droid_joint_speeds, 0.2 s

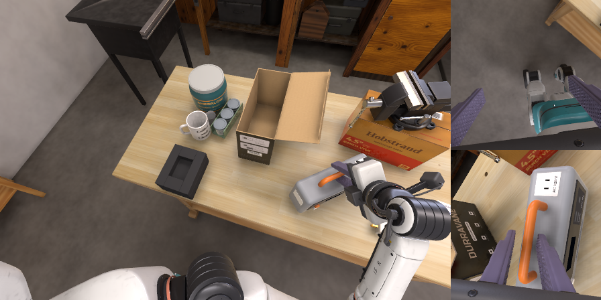R joints 127 147 -73 117 -96 99 -118, 139 -646 168, 55 -25 -80, -81 6 -58, 33. L joints 144 35 -94 94 -42 112 -113, 325 158 388, 0 0 -100, 0 -100 0, 128. Torso joints 383. Camera 62 -317 748, 44 -13 -89, -44 -89 -9

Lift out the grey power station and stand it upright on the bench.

[-0.13, -0.05, 0.29, -0.05, 0.18, 0.16, 0.02, 0.74, 0.00, 0.00, 0.00, 0.00, 0.00, 0.00, 0.00, 0.00, 0.000]
